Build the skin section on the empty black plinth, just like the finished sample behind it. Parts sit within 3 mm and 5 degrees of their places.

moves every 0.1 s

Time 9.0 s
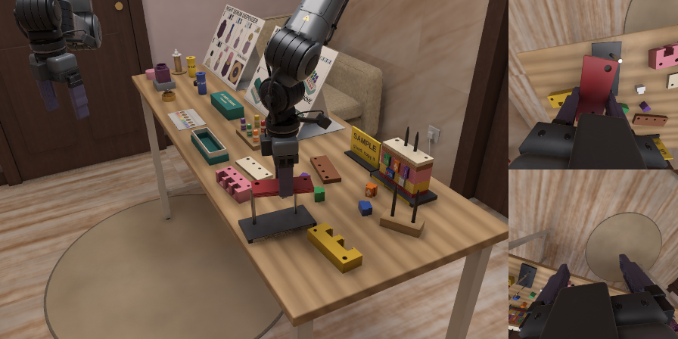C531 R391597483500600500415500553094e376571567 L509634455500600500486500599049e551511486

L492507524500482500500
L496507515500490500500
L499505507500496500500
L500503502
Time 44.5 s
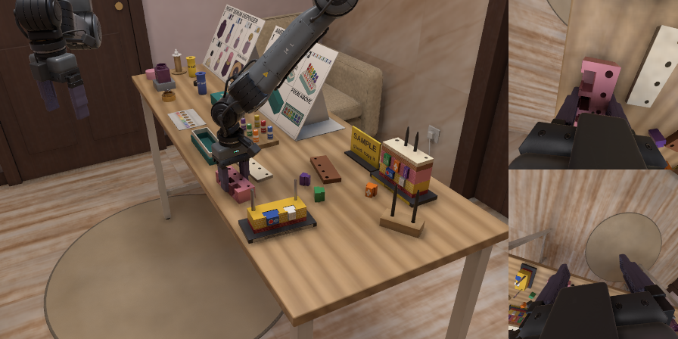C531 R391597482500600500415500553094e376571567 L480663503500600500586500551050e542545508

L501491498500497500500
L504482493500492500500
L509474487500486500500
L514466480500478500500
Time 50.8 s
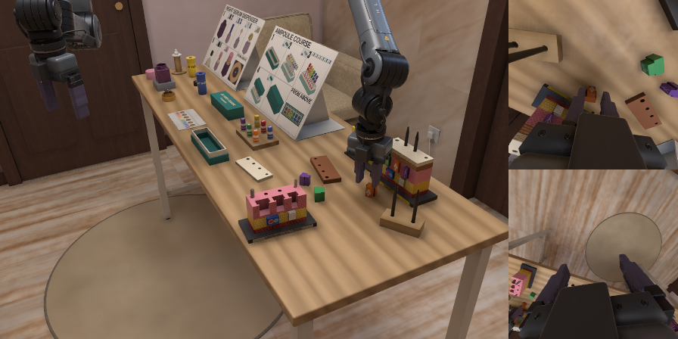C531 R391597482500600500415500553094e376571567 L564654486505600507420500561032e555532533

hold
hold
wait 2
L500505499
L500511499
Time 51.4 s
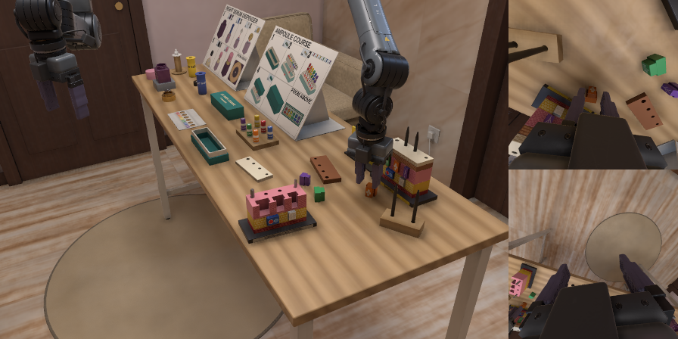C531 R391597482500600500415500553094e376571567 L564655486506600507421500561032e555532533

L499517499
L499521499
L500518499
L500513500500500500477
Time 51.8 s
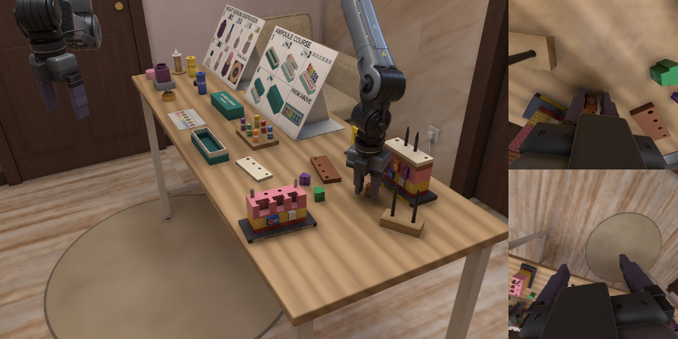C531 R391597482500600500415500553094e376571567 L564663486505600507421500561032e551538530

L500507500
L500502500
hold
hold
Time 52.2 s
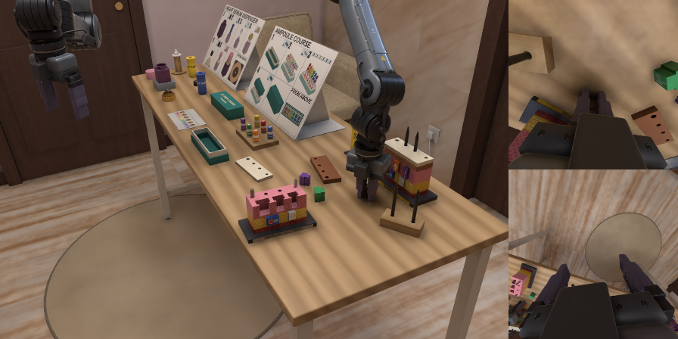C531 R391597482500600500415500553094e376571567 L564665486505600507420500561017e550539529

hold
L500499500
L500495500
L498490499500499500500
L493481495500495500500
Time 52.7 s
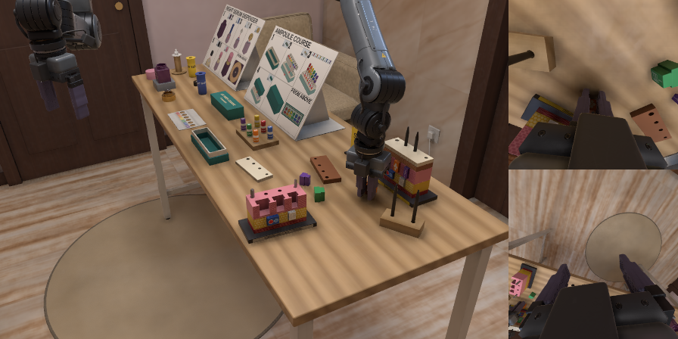C531 R391597482500600500415500553094e376571567 L564663485505600507420500560017e551538530

L487473492500491500500
L479467487500486500500
L470464483500482500500
L463464479500479501500
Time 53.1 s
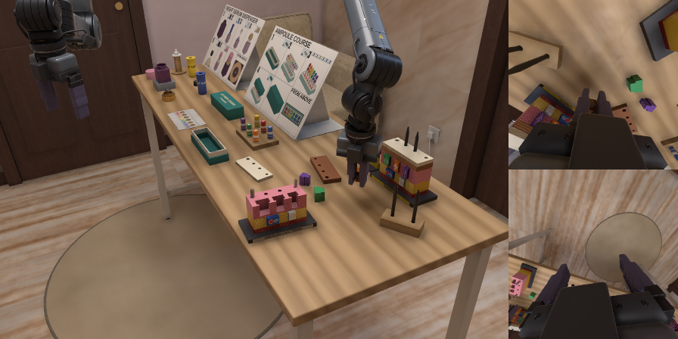C531 R391597482500600500415500553094e376571567 L554649480504600507410501543017e554534534

L460465476500477500500
L458469474499477499500
L455473472497477498500e496507482
L454481471496476497500e501499470
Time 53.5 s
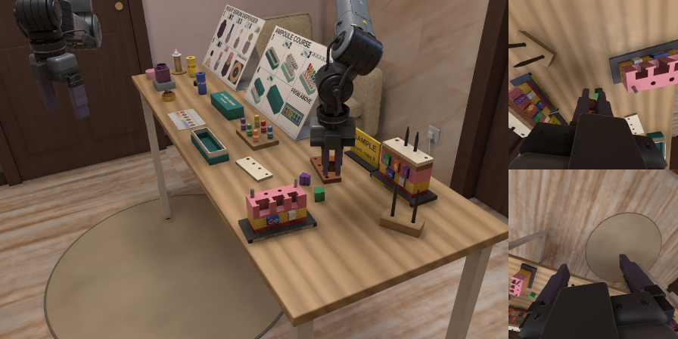C531 R391597483500600500415500553094e376571567 L536635469504600506400503509017e552537530

L454489470496477497500e502494459
L456500472496479497500e495501460
L460509475495482498500
L467514480495486498500
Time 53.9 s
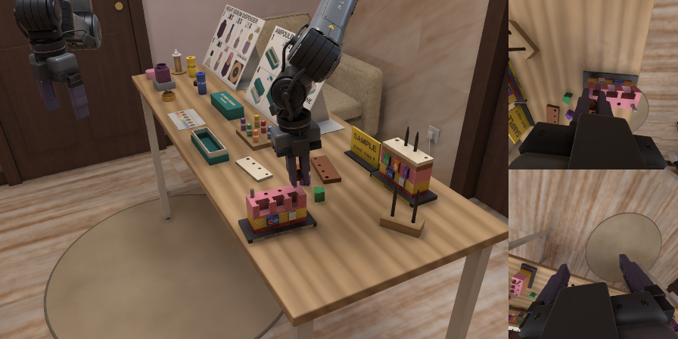C531 R391597482500600500415500553094e376571567 L516634457507600501403507477017e549539514

L476515485495491497500
L487512491497495498500
L495508497
L499503499
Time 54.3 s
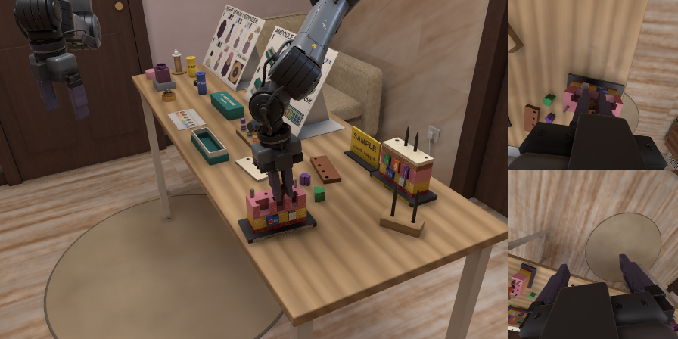C531 R391597482500600500415500553094e376571567 L509639452510599497406509467017e543545511

hold
L500500500
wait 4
L500501500
L500503500500499499500
L500505499
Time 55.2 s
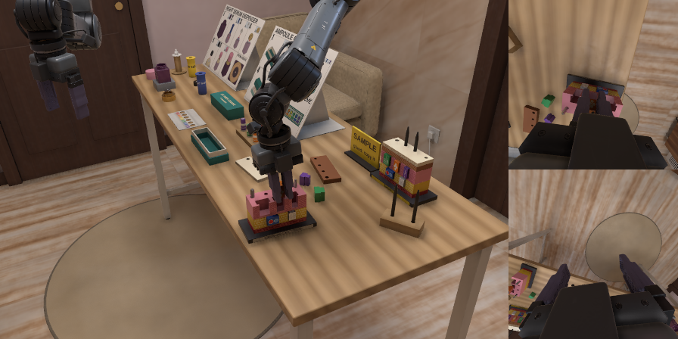C531 R391597482500600500415500553094e376571567 L509640452511599497406509467017e543546511

L500504499
L500503500
L498501501
L498502501500500501500
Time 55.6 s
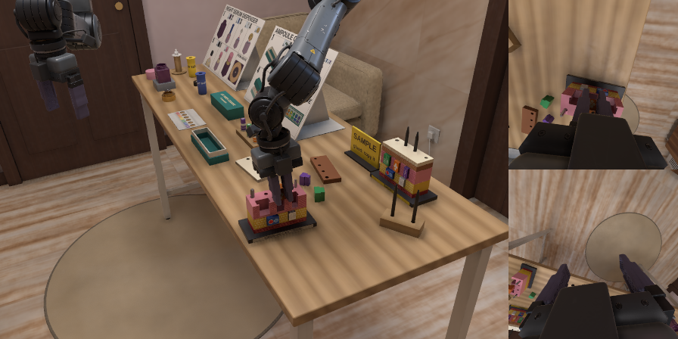C531 R391597482500600500415500553094e376571567 L509642452511599497406510467017e542546511

L499503500501500502500
L500505500503500504500
L500506500504500504500
L500506500503500504500
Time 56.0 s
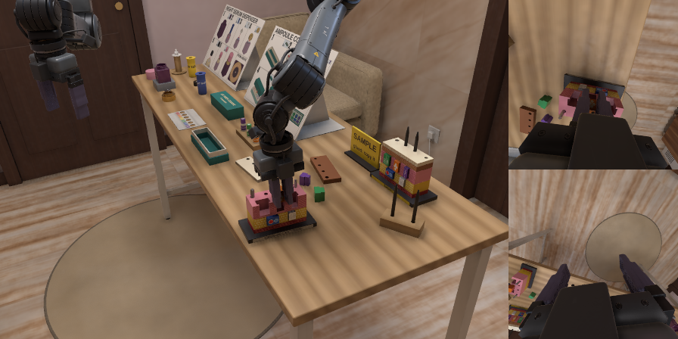C531 R391597482500600500415500553094e376571567 L509643452506600501406506467017e542547510

L500505500503500504500
L500505500503500504500
L500505500503500503500
L500505500503500503500
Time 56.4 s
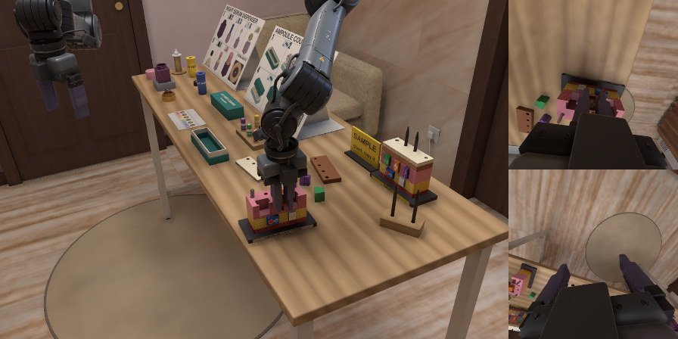C531 R391597482500600500415500553094e376571567 L509646452501600505406503467017e540548509

L500505500502500503500
L500505500
L500506500
L500506500501500500500
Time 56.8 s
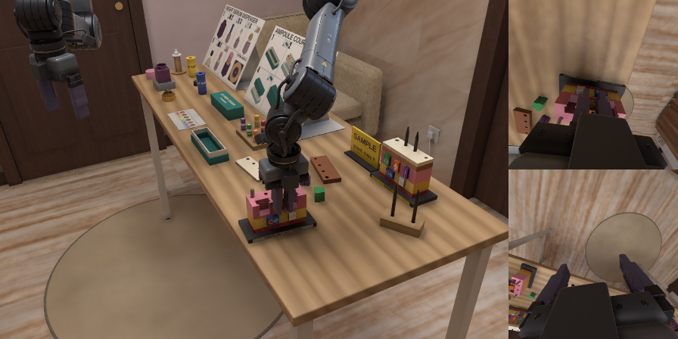C531 R391597482500600500415500553094e376571567 L509648452498600507406501467017e539549508

L500505500
L500504500
L500503500
L500501500
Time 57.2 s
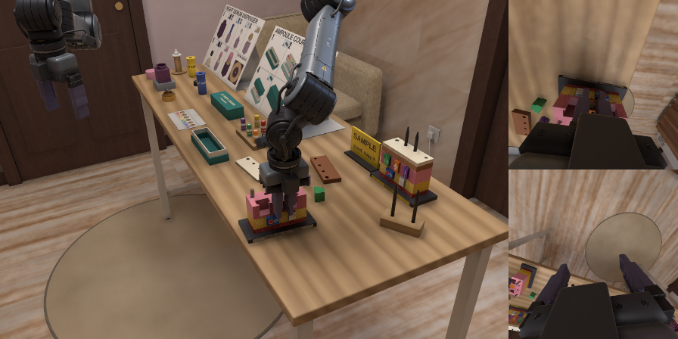C531 R391597482500600500415500553094e376571567 L509650452498600509405501467017e538549507

hold
hold
L500500500500499500510
L500500500500500500508
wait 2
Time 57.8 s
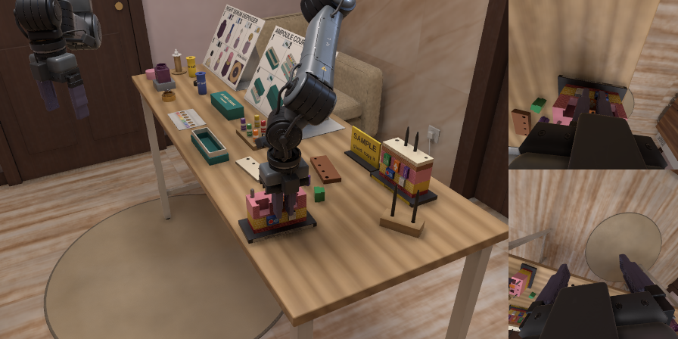C531 R391597482500600500415500553094e376571567 L509650452498600508406501467018e538549507

hold
hold
L500499500
L500495500
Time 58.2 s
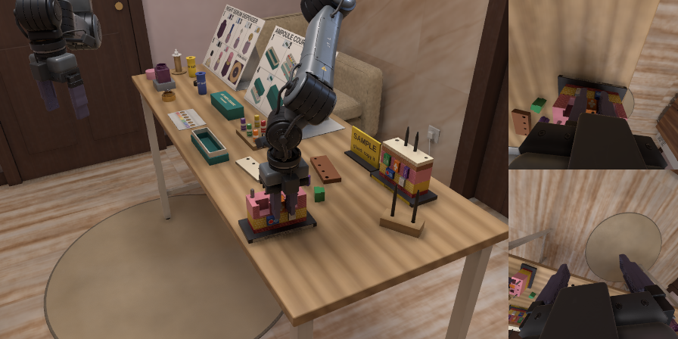C531 R391597482500600500415500553094e376571567 L509650452498600508406501467025e538549507

L500490500
L500482500500500501500
L501474500499499501500e515483498
L503469503500498500500e522472494
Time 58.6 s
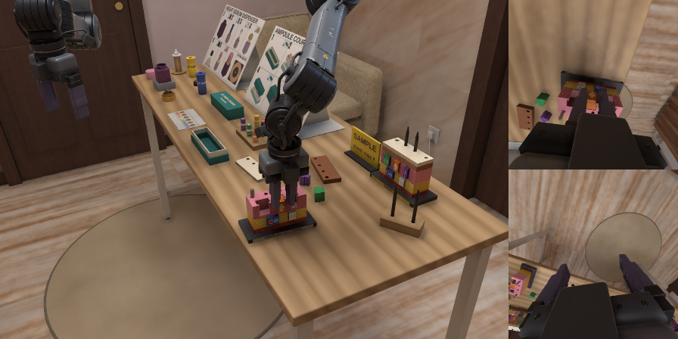C531 R391597483500600500415500553094e376571567 L509642452497600508406500467025e542545507

L504468509500497500500e524465494
L507474519500494500500e526463503
L512483529499491500500e523470519
L516492540499487500500
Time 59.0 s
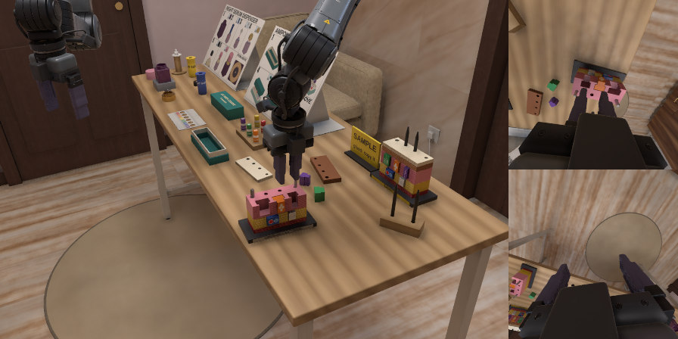C531 R391597482500600500415500553094e377571567 L513631460497600506409500458025e553530510

L519499547499484499500
L520507548498483499500e503503564
L520514545498483499500e489518575
L520523545498482498500e477524574
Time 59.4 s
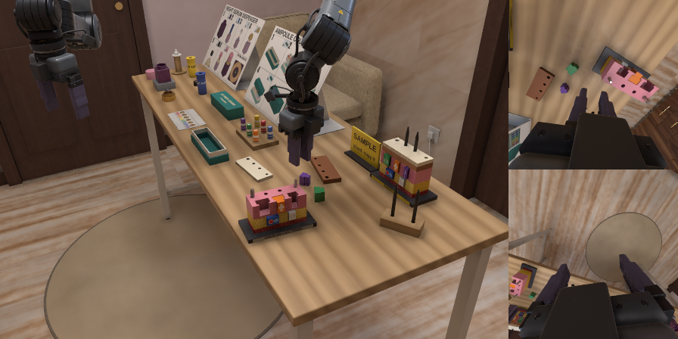C531 R391597482500600500415500553094e377571567 L522633481497600503423500436025e555532538

L518530543498483498500e476516561
L516533538499485498500
L515534532499487498500
L510530526499490499500
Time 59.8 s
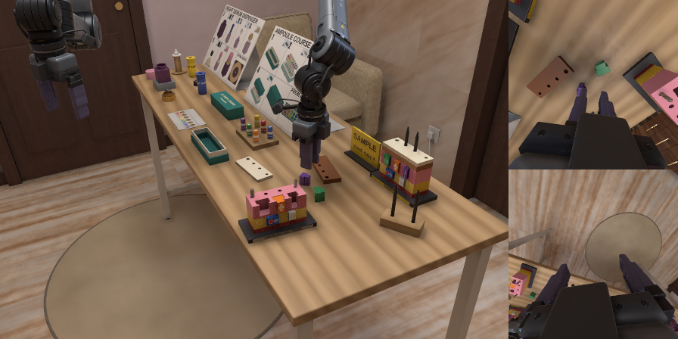C531 R391597482500600500415500553094e376572567 L529645496499600501439500421025e546537559

L507523519499493499500
L505514510
L502507503499499500500
L500503501
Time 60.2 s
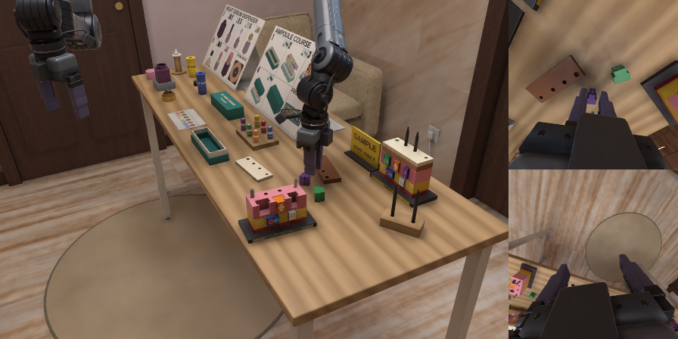C531 R391597482500600500415500553094e376572567 L532655503500600500446500416025e543538563

hold
L500500500
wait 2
L500501500
L500505499500499500500
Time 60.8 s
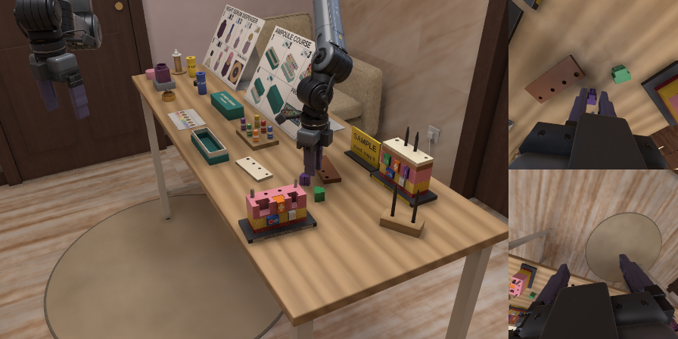C531 R391597482500600500415500553094e376572567 L532655503500600500446500416025e542538563

L500510499501498500500
L500516499
L501520499500499500500
L500518500
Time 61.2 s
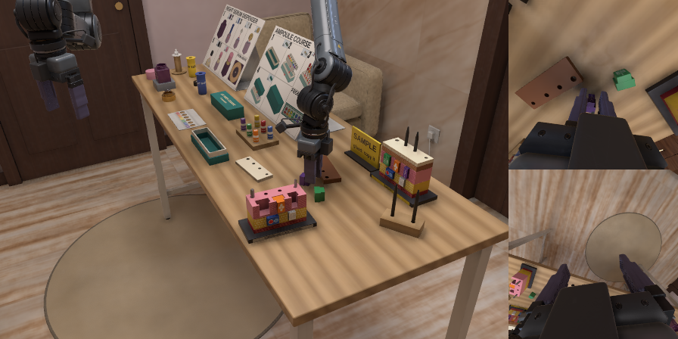C531 R391597482500600500415500553094e376572567 L532662503500600500448500415025e541543560

L500513501500500500481
L501506500
hold
L500500500
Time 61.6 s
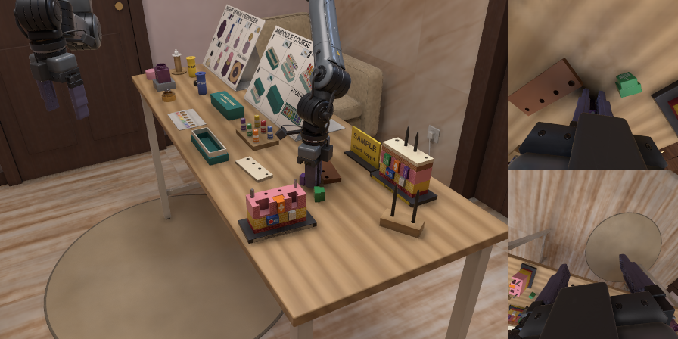C531 R391597482500600500415500553094e376572567 L532665503500600500448500415013e539544559

hold
hold
L500499500
L500495500
L499488499
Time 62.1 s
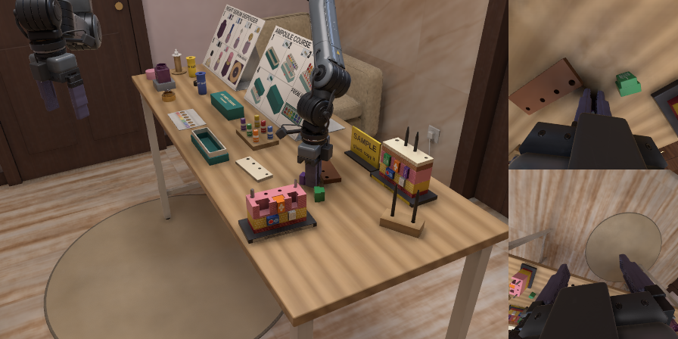C531 R391597482500600500415500553094e376572567 L532664503500600500448500415013e540544560

L498478495500503500500e509488502
L498468490500506500500e514484498
L495461479500511500500e516484491
L491457470500516500500e518486481
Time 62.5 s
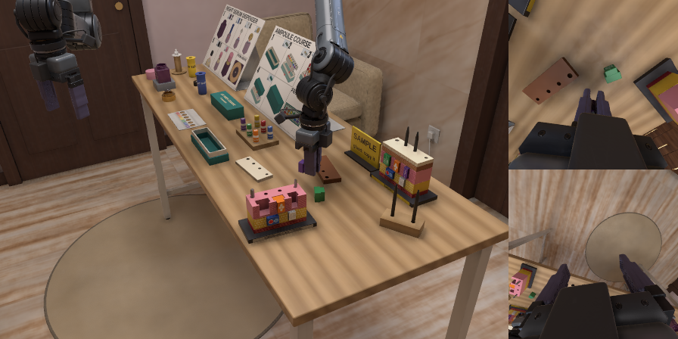C531 R391597483500600500415500553094e376571567 L531653500500600500442500419013e545538559

L488459460498520500500e518489473
L486465452496522501500e511500472
L485473446495522501500e503511469
L484481445494521501500
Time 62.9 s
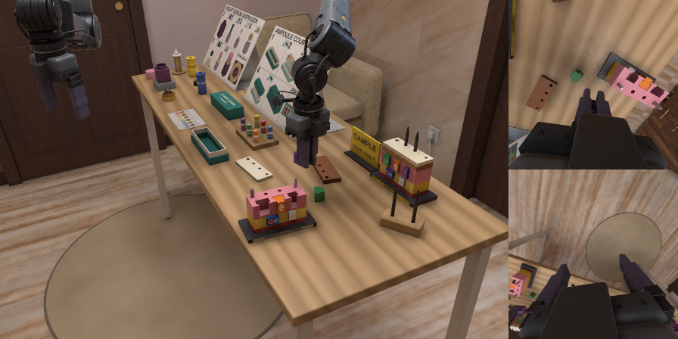C531 R391597483500600500415500553094e376571567 L524635478499600494417496444013e550537547

L485493447494518500500
L487504454494515500500
L490512466494511500500
L494515479494506500500
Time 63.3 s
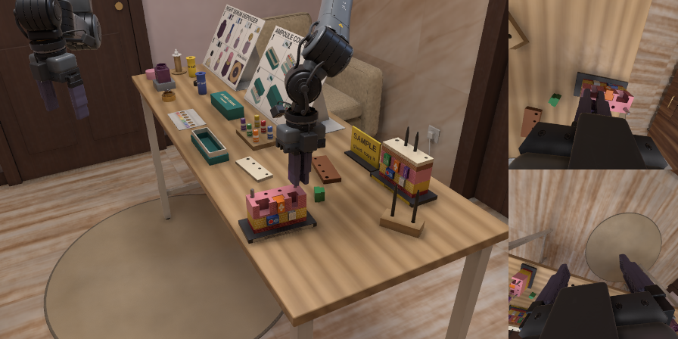C531 R391597482500600500415500553094e376571567 L518636457496599486407491465013e549541532

L497513490496503501500
L499509497
L500505500
hold
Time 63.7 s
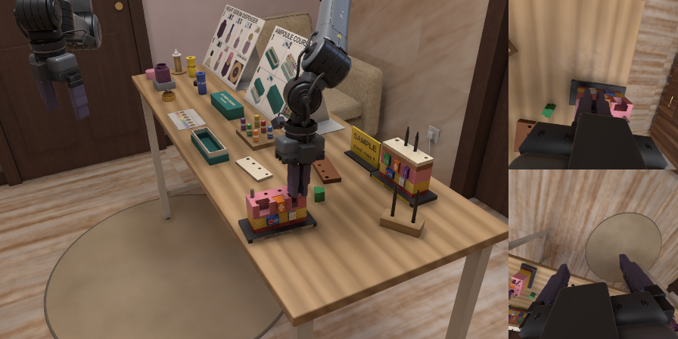C531 R391597482500600500415500553094e376571567 L518640455495598483406489468013e548543532

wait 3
L500500500
hold
hold
L500501500
L500502499500499499500
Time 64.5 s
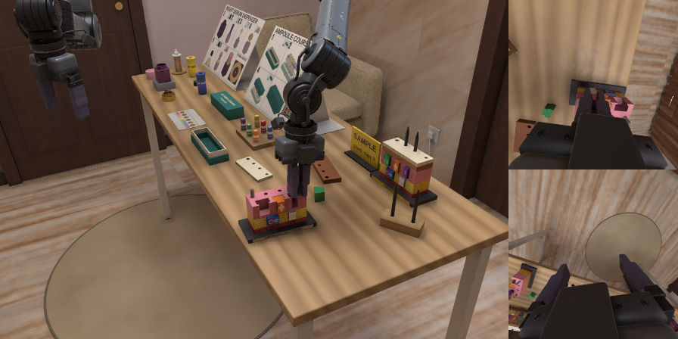C531 R391597482500600500415500553094e376571567 L518640455495598483406490468013e548543532

L501503499
L501504499
L501503500
L500501502
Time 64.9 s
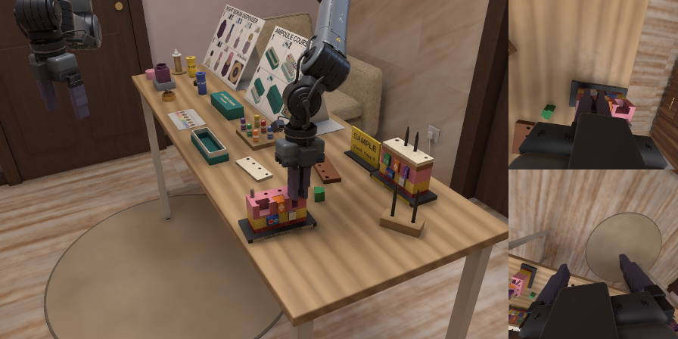C531 R391597482500600500415500553094e376571567 L518642455496598483406490467013e547544531

L500502502501500500500
L500504501502500499500
L500505500504500499500
L500505500506500499500
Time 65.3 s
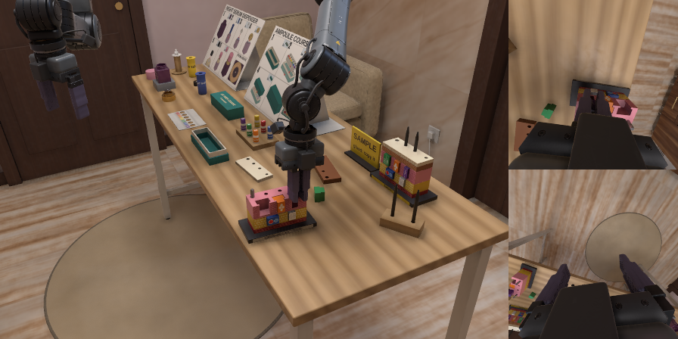C531 R391597482500600500415500553094e376571567 L518643455497599487406493467013e546545529

L500505500506500498500
L500505500505500498500
L499505500505500499500
L500505500505500499500
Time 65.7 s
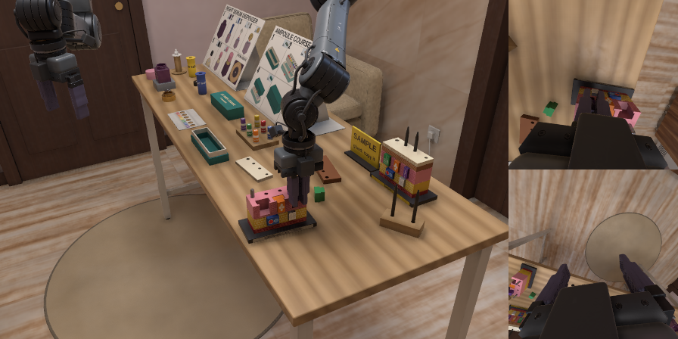C531 R391597482500600500415500553094e376571567 L518646455499600495406498467013e544547523

L500505499504500498500
L500505499503500499500
L500506500502500499500
L500506500
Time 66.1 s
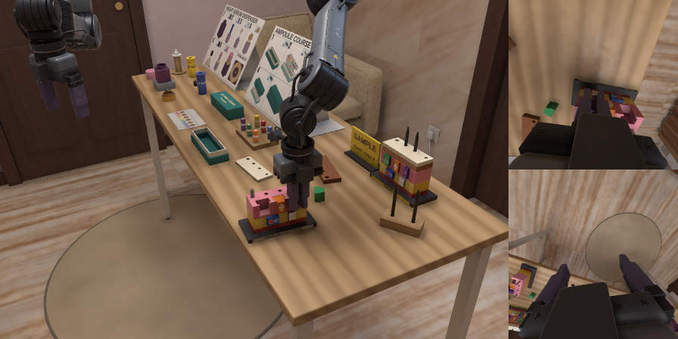C531 R391597482500600500415500553094e376571567 L518648455501600500406501467013e543548519

L500505500501500500500
L500505500
L500505500
hold
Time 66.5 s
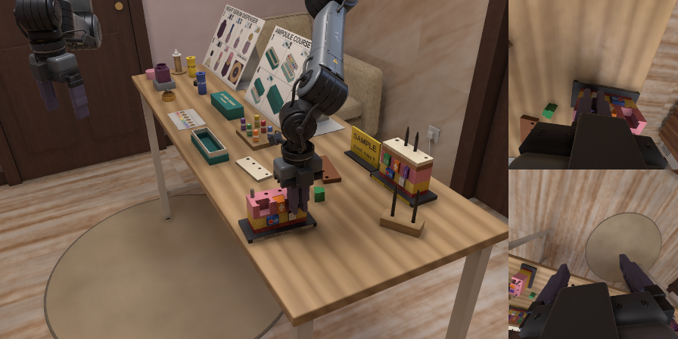C531 R391597482500600500415500553094e376571567 L518650455501600501406501467013e542549518

hold
hold
L500501500499500500510
L500501500499500500508
L500501500500500500500
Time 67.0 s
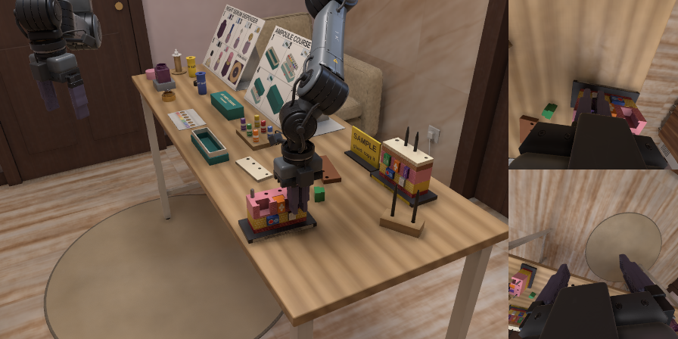C531 R391597482500600500415500553094e376571567 L518650455501600500406501467017e542549518

hold
hold
hold
L500499500
L500494500
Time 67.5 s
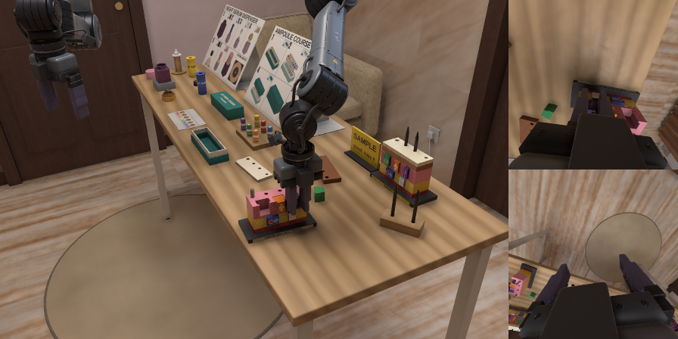C531 R391597482500600500415500553094e376571567 L518650455501600500406501467021e542549518

L500487500
L500478500
L501471501500499501503
L504468506500495501500e515483504
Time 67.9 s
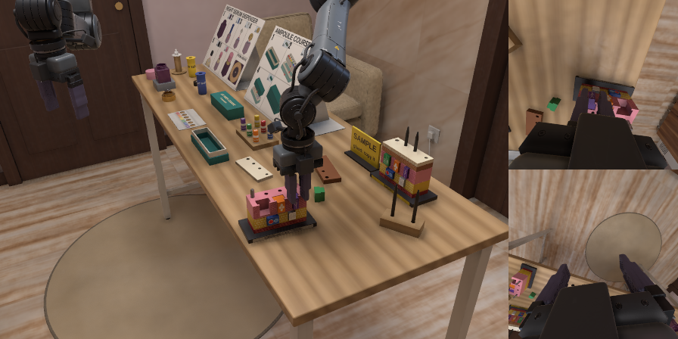C531 R391597482500600500415500553094e376571567 L518641455500600500406500466021e545546520

L509470512500488500506e519476507
L515481522500478500500e513484521
L520496531501469500509
L523514539501461500500
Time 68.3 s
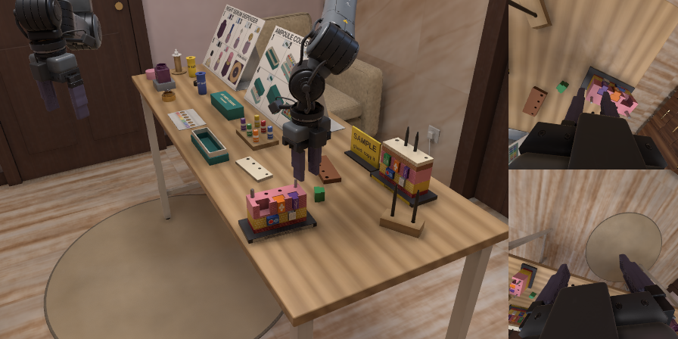C531 R391597482500600500415500553094e377571567 L524633464500600500422500438032e550540529

L526526541500456500503
L526534540500456500500
L524536537500460500500
L519532529499469500500
